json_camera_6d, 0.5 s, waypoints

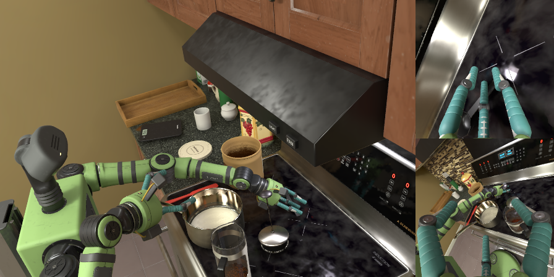R -80 134 935, 56 -20 80, 83 14 -54, 102. L 323 239 1360, 88 45 14, -26 70 -66, 32. Camera 983, -15 -84 -52
{"right": {"position": [-0.080, 0.134, 0.935], "rotation": [0.005, -0.969, -0.247, 0.830, 0.141, -0.539], "gripper": 0.102}, "left": {"position": [0.323, 0.239, 1.360], "rotation": [0.394, -0.550, -0.737, -0.258, 0.703, -0.663], "gripper": 0.032}}

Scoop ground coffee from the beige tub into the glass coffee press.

{"right": {"position": [-0.080, 0.134, 0.935], "rotation": [0.005, -0.969, -0.247, 0.830, 0.142, -0.540], "gripper": 0.102}, "left": {"position": [0.256, 0.249, 1.366], "rotation": [0.640, -0.329, -0.694, -0.378, 0.652, -0.657], "gripper": 0.032}}
